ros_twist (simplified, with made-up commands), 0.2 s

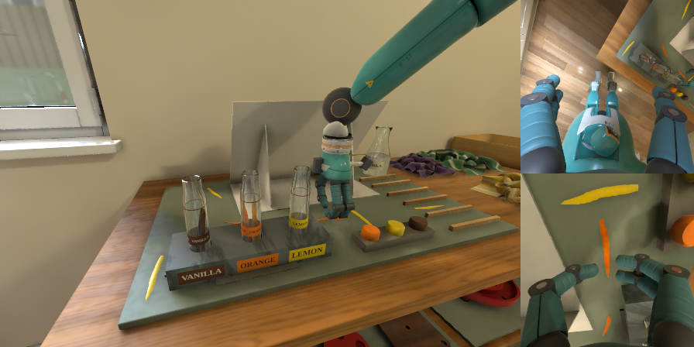R 354 -483 35, -1 0 -100, -80 60 1, 21, tips 0 -20 130, 12 19 131, -12 18 131. L 439 -21 429, 1 0 -100, 0 -100 0, 126, tips 0 75 145, 12 -74 147, -12 -74 147. Base. Head -46 21. Camera 173 -67 294, 65 -67 -36, -72 -70 0

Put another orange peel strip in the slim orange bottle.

right_twist: {linear: {x: -0.006, y: 0.001, z: -0.075}, angular: {x: 0.00, y: 0.00, z: 0.00}}
right_gripper: {position: 0.022}
right_thumb: {thumb_x: 0.000, thumb_y: 0.000, thumb_z: 0.000}
right_index: {index_x: 0.000, index_y: 0.000, index_z: 0.000}
right_middle: {middle_x: 0.000, middle_y: 0.000, middle_z: 0.000}
left_twist: {linear: {x: 0.000, y: 0.000, z: 0.000}, angular: {x: 0.00, y: 0.00, z: 0.00}}
left_gripper: {position: 0.126}
left_thumb: {thumb_x: 0.000, thumb_y: 0.000, thumb_z: 0.000}
left_index: {index_x: 0.000, index_y: 0.000, index_z: 0.000}
left_middle: {middle_x: 0.000, middle_y: 0.000, middle_z: 0.000}
cmd_vel: {linear: {x: 0.000, y: 0.000}, angular: {z: 0.00}}
head: {pan: 0.00, tilt: 0.00}
